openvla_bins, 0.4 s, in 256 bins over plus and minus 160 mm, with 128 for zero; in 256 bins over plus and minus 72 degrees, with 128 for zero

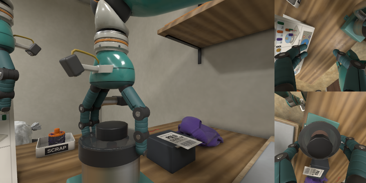R -45 81 227, 0 100 2, -84 -1 54, 101, tips 0 -61 145, 12 57 146, -12 57 146. L -268 18 231, -1 100 1, 93 1 -38, 69, tips 0 44 146, 12 -43 147, -12 -43 147. Base. Head 17 0. Camera 1085, 0 -100 0

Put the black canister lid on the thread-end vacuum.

128 128 128 130 216 129 173 128 128 128 128 128 128 128 128 128 128 128 128 128 128 128 141 128 128 128 128 128 128 128 128 128 128 128 128 128 128
